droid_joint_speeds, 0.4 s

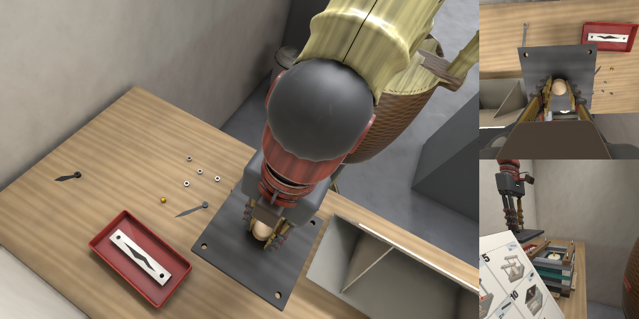R joints -3 18 30 83 0 48 -3, 642 32 254, 1 0 -100, 10 -100 0, 32. Torso joints 361. Base. Camera 813 66 695, -48 -27 -83, -60 80 8

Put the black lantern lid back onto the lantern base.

[0.09, -0.53, 0.19, 0.61, 0.00, -0.27, -0.09, 1.00, 0.000, 0.000, 0.000, 0.000]
